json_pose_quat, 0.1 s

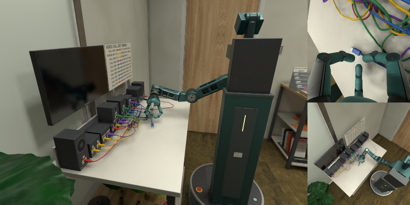R -128 537 39, -60 -6 -80, 79 8 -61, 21, tips 0 -19 136, 16 9 136, -16 9 136. Base. Camera -1127 286 535, 91 22 -35, 23 -97 -1
{"arm": {"position": [-0.128, 0.537, 0.039], "rotation": [0.214, -0.636, -0.702, 0.237], "gripper": 0.021, "thumb": [0.000, -0.019, 0.136], "index": [0.016, 0.009, 0.136], "middle": [-0.016, 0.009, 0.136]}, "base": [0.000, 0.000, 0.000]}

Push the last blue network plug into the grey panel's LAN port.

{"arm": {"position": [-0.132, 0.537, 0.034], "rotation": [0.212, -0.633, -0.706, 0.234], "gripper": 0.022}}
